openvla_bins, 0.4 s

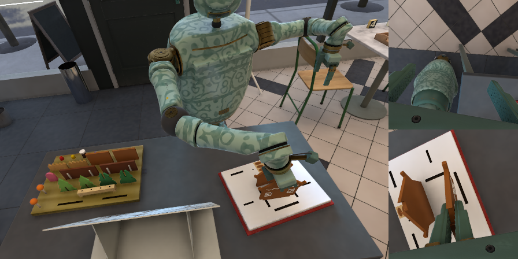R 279 164 687, 42 58 70, 15 72 -68, 7. L 587 -248 1023, 7 72 69, -4 69 -72, 110. Base. Camera 763, -7 -72 -69

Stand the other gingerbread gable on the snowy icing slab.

158 147 145 117 114 103 17 128 128 128 128 128 128 255 128 128 128
